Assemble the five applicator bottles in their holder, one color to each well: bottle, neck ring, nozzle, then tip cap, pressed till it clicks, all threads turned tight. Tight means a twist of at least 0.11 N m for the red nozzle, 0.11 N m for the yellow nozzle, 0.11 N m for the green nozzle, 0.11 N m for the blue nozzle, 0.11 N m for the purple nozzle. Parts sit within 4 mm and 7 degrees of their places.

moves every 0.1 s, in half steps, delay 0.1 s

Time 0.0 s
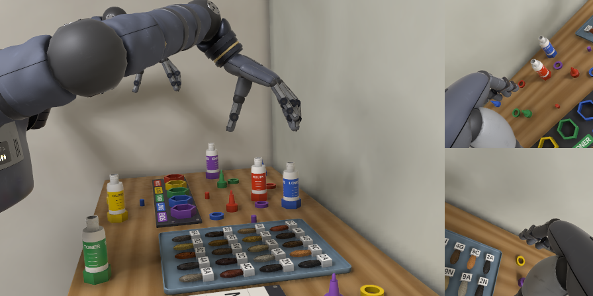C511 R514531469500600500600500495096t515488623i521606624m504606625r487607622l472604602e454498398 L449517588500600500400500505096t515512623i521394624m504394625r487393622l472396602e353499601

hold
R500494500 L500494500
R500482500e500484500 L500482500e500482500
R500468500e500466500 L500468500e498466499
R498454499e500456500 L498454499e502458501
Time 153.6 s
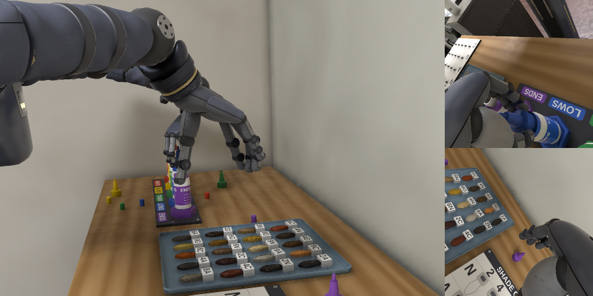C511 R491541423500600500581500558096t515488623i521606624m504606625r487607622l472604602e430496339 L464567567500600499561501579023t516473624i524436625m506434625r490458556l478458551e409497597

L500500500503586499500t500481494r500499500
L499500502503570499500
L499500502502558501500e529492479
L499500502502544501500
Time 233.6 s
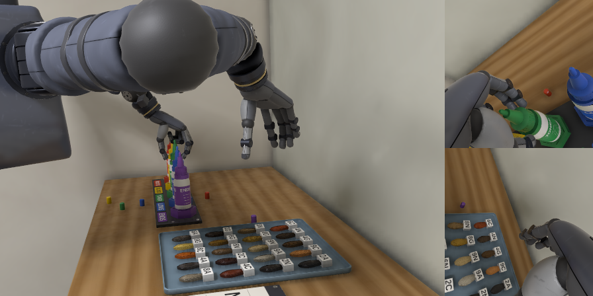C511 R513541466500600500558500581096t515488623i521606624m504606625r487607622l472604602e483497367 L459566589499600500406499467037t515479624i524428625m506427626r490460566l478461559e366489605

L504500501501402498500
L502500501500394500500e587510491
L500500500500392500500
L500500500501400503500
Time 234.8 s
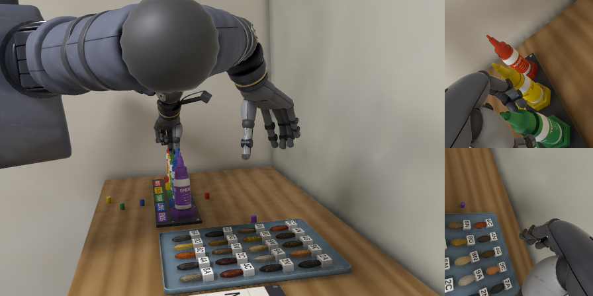C511 R513541466500600500558500581096t515488623i521606624m504606625r487607622l472604602e483496367 L460566589500600500520500402037t515479624i524428625m506427626r490460566l478461559e396495599

Lt500494500i500504500m500506500
hold
Lt500495500i500504500m500506500
Lt500495500i500504500m500506500
Lt500501500i500504501m500501500
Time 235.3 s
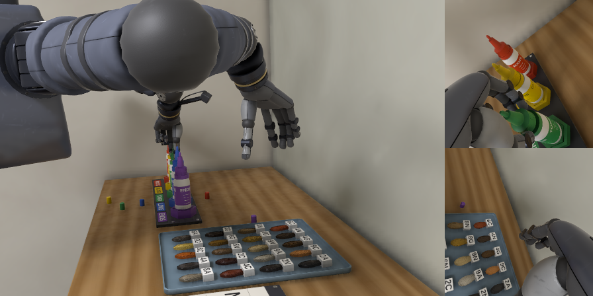C511 R513541466500600500558500581096t515488623i521606624m504606625r487607622l472604602e483496367 L460566589500600500520500402027t515474625i524432625m506433626r490460566l478461559e396495599

Li500504500
Lt500495499i500501500m500503499
Lt501486497i499503499m500507498r500500499l501500499
Lt501483496i499504498m500508497r500500497l501500497
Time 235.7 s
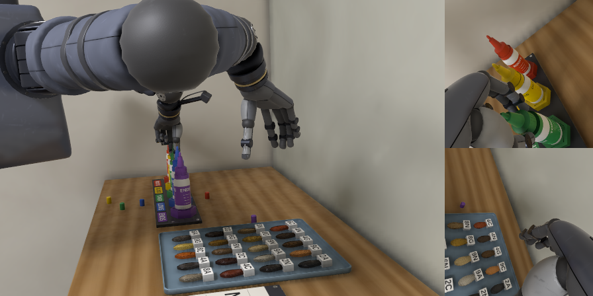C511 R513541466500600500558500581096t515488623i521606624m504606625r487607622l472604602e483496367 L460566589500600500520500402026t515475625i524434626m506434626r490460566l478461559e396495599

L500500500500502500500t501485496i499505498
L500500500500532500500t501485496i499506498m499509497r500500497l501500497
L500500500500576500500t501485496r500500497l501499498
L497500501500602500500i499507498l501499498
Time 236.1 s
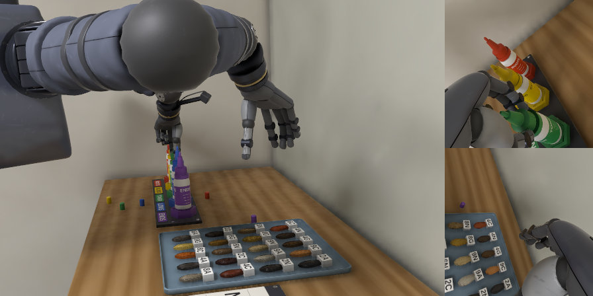C511 R514541466500600500558500581096t515488623i521606624m504606625r487607622l472604602e483496367 L460566589500600500503500400024t515473624i524434625m506434626r490460562l479461556e391494601

L496500500500608500500t501483495m500510496r500500497l500500498e405484523
L498500499498608499500t501481495i499508498l500500498
L501502498498608499500t501480494i499509498m500511496r500499497l500500498
L501500498498600499500l500499498e421490506
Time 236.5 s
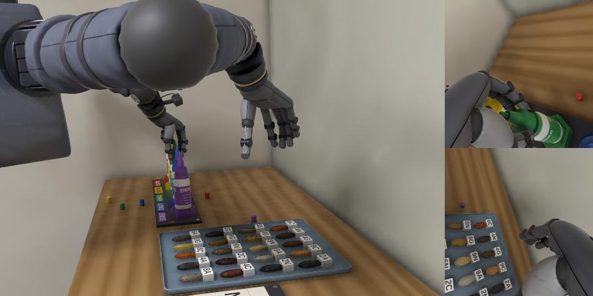C511 R513541466500600500558500581096t515488623i521606624m504606625r487607622l472604602e483496367 L460566589499600500431499428023t515473624i524434625m506435626r490460559l479460553e371492605

L500500500498588499500r500499498e453476499
L498502499498580499500r500499498l500499499
L500502500499570497500e484474498
L499502502499560497500
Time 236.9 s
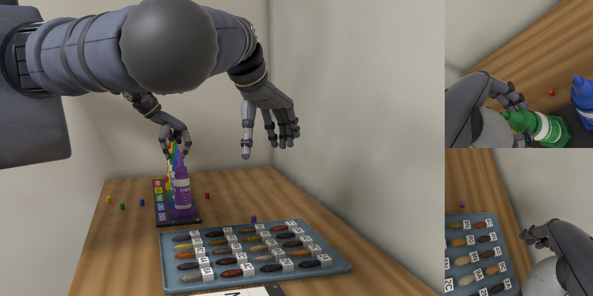C511 R513541466500600500558500581096t515488623i521606624m504606625r487607622l472604602e483497367 L460566589499600500401499484023t515473624i524435625m506435626r490459557l478459551e364487604

L499500502500554500500r499498499l500499500
L499500502502554501500e501526503
L500502500500558500500
L499502502500562500500
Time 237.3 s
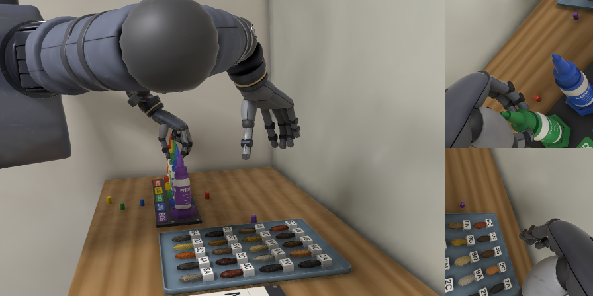C511 R513541466500600500558500581096t515488623i521606624m504606625r487607622l472604602e483496367 L460566589500600500403500525023t515473624i524435625m506435626r490457556l478458551e364490605

L500500500500564500500
L501502498500576500500
L500502500500592500500e559530497
L500502500500604500500
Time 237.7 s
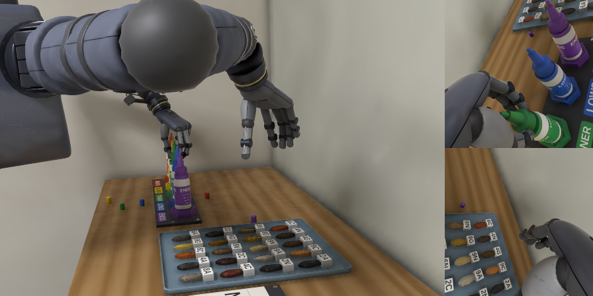C511 R513541466500600500558500581096t515488623i521606624m504606625r487607622l472604602e483496367 L460566589500600500429500570023t515473624i524435625m506435626r490457556l478458551e372497605

L500502500500610500500
L500502500500610500500e601510477
L498502499502610501500
L498502499502610501500
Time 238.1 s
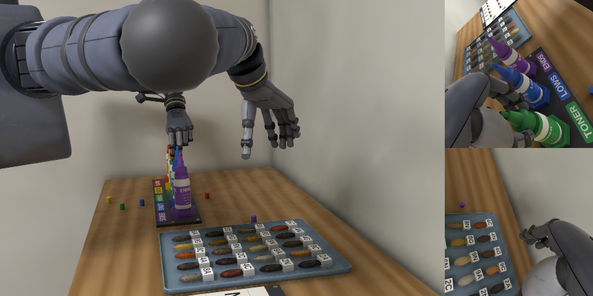C511 R513541466500600500558500581096t515488623i521606624m504606625r487607622l472604602e483496367 L460566589501600499501501600023t515473624i524435625m506435626r490457556l478458551e392501600

L500502500502610501500e588494461
L499502502502602501500
L499502502504592501500
L499502502504576501500
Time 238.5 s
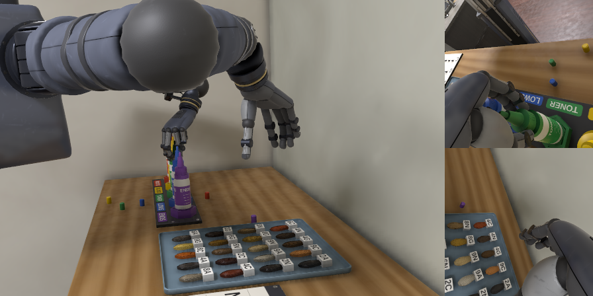C511 R513541466500600500558500581096t515488623i521606624m504606625r487607622l472604602e483496367 L460566589501600499570500571023t515473624i524435625m506435626r490457556l478458551e407500593

L499500502504558501500e527490485
L499500502502538501500
hold
L499500502500504500500
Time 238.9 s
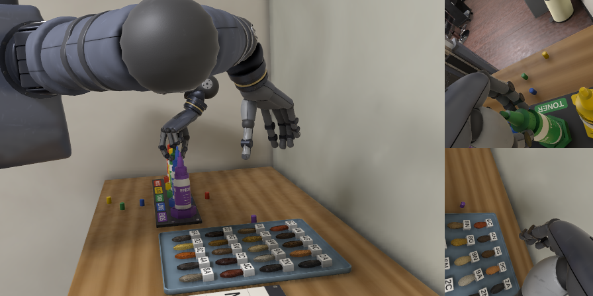C511 R513541466500600500558500581096t515488623i521606624m504606625r487607622l472604602e483497367 L460566589500600500592500540023t515473624i524435625m506435626r490457556l478458551e410499591

hold
hold
L498502499t500490498i499505499m500506498
Lt501500500i500501500m500501500
L499504502t500501500i500498500m500498500
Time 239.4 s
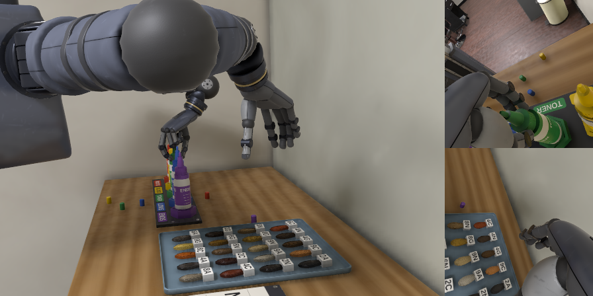C511 R513541466500600500558500581096t515488623i521606624m504606625r487607622l472604602e483496367 L460566589500600500592500540024t515473625i524435625m506435626r490457556l478458551e410499591

Lt500502500i500497500m500497500
L499502502500494500500t500503500i500495500m500496500
L500498500500480500500t500505500i500494500m500493500r500501502l500501501
L500498500500446500500m500495500r501504503l501502505e483502511
